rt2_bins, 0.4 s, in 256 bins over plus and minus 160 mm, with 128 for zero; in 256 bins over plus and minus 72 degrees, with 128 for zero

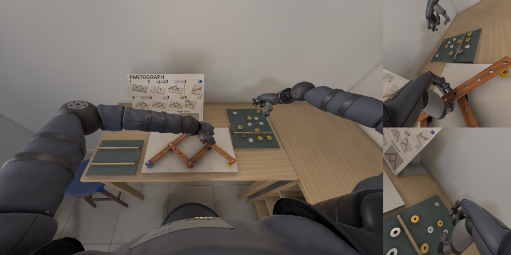R 557 -446 141, 0 0 -100, 97 25 0, 26, tips 16 18 107, 16 75 107, 6 44 74, -10 40 66, -21 39 59. L 460 -137 76, -4 -3 -100, -62 78 0, 20, tips 15 -29 124, 24 -64 125, 6 -65 125, -10 -43 55, -22 -42 51. Base. Head -9 53. Camera 124 -11 640, 60 -9 -80, -15 -99 0

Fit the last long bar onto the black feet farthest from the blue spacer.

0 128 128 128 128 128 128 187 128 128 128 128 128 128 128 128 128 128 128 128 128 128 128 128 128 125 129 127 128 240 128 128 128 128 128 128 128 128 128 128 128 128 128 128 128 128 128 128 128 128
